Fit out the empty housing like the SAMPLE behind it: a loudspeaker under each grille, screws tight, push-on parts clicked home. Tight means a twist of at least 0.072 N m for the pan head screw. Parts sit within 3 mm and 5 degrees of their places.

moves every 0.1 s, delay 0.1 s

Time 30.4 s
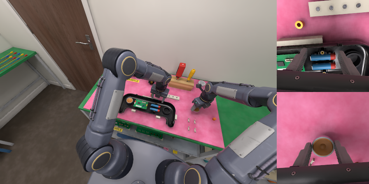C552 R596664339500600500595500532049e596554280 L533661358500600500588500453068e481553321

R451486499500487500500e487492501 L515503543500519500503
R452487499500487500500 L514506542500519500500
R452488499500488500500 L514507541501519499500
R451491499500488500500 L514508540501519499500
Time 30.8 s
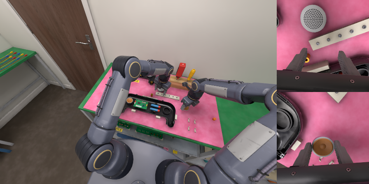C552 R575658339500600500587500550049e589550279 L539663376499600499571500429071e485566331

R452495498500488500500 L513508536501518500500
R455501499500488500500 L509508526501516500500
R460507499500489501500 L506506516501513499500
R470513498500493501500 L502502507501507499500
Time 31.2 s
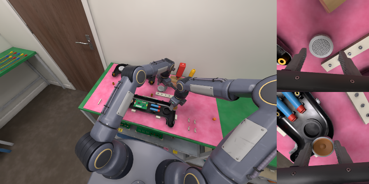C552 R555658338500600500577500564049e582548283 L545666390500600500551500414071e491583337

R481516499500496500500
R491511500500498500500 L500499500500500500500
L500499499
hold
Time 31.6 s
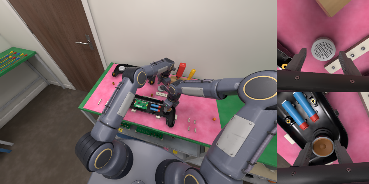C552 R548663338500600500573500569049e578551289 L545667391500600500547500412071e492586338

hold
R500499499
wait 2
R501499499
hold
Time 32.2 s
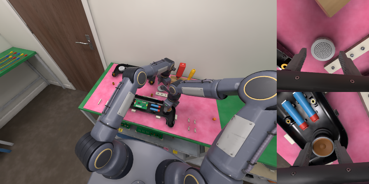C552 R548663338500600500573500569049e578551289 L545667391500600500547500412071e492586338

hold
hold
R498502500 L500506499
R497504500 L500512499
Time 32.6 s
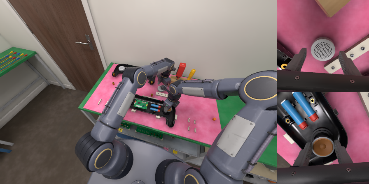C552 R548663338500600500573500568049e578551289 L545667391500600500547500412071e492586338

R497506500 L500513499
R498507499 L499508500
R499508499 L499506499
R500508499 L499504499
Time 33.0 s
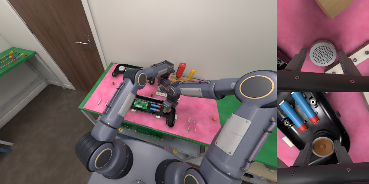C552 R548666338500600500573500568049e577552291 L545672391500600500547500412071e493588338

R500506499
R500504499
hold
hold
